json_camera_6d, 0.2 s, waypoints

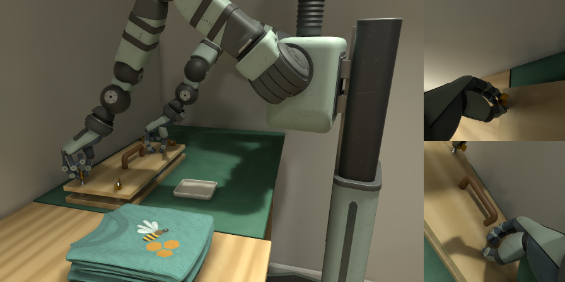R -172 27 954, 0 95 31, -99 -4 10, 14, tips 12 26 104, 20 52 105, 5 52 105, -8 34 55. L -318 79 740, 0 95 31, 89 -14 43, 7, tips 13 -28 105, 21 -50 105, 5 -46 104, -8 -36 47. Base. Camera 378, -1 -95 -31
{"right": {"position": [-0.172, 0.027, 0.954], "rotation": [-0.107, 0.310, -0.945, -0.994, -0.036, 0.101], "gripper": 0.014, "thumb": [0.012, 0.026, 0.104], "index": [0.020, 0.052, 0.105], "middle": [0.005, 0.052, 0.105], "ring": [-0.008, 0.034, 0.055]}, "left": {"position": [-0.318, 0.079, 0.740], "rotation": [-0.453, -0.277, 0.847, 0.892, -0.137, 0.431], "gripper": 0.007, "thumb": [0.013, -0.028, 0.105], "index": [0.021, -0.050, 0.105], "middle": [0.005, -0.046, 0.104], "ring": [-0.008, -0.036, 0.047]}, "base": [0.000, 0.000, 0.000]}

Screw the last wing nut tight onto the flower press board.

{"right": {"position": [-0.171, 0.035, 0.957], "rotation": [-0.107, 0.314, -0.943, -0.994, -0.038, 0.100], "gripper": 0.011, "thumb": [0.015, 0.029, 0.104], "index": [0.020, 0.052, 0.105], "middle": [0.005, 0.052, 0.106], "ring": [-0.008, 0.034, 0.055]}, "left": {"position": [-0.319, 0.085, 0.741], "rotation": [-0.453, -0.276, 0.848, 0.891, -0.139, 0.431], "gripper": 0.000, "thumb": [0.017, -0.043, 0.100], "index": [0.018, -0.038, 0.101], "middle": [0.005, -0.044, 0.103], "ring": [-0.008, -0.036, 0.047]}, "base": [0.000, 0.000, 0.000]}
